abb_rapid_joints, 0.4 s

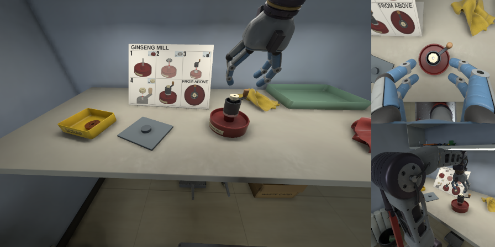R joints -5 -16 111 0 62 96, 715 34 208, 40 3 -92, -1 -100 -4, 66, tips 18 -41 147, 18 40 147, -18 41 147, -18 -41 147. Torso joints 181. Camera 336 193 317, 80 3 -60, 4 -100 0
MoveAbsJ [-5.0,-16.2,110.9,-0.3,61.8,96.0], vmax, fine, tool0;
g_MoveTo 65.8;
Set_thumb [18.4,-41.4,146.5];
Set_index [18.4,40.4,146.6];
Set_middle [-18.4,40.6,146.6];
Set_ring [-18.4,-40.6,146.6];
Set_torso [180.7];

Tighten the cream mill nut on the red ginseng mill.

MoveAbsJ [-5.2,-25.9,117.9,-0.3,53.5,97.3], vmax, fine, tool0;
g_MoveTo 79.8;
Set_thumb [18.4,-48.0,146.5];
Set_index [18.4,47.9,146.6];
Set_middle [-18.4,48.0,146.5];
Set_ring [-18.4,-48.1,146.5];
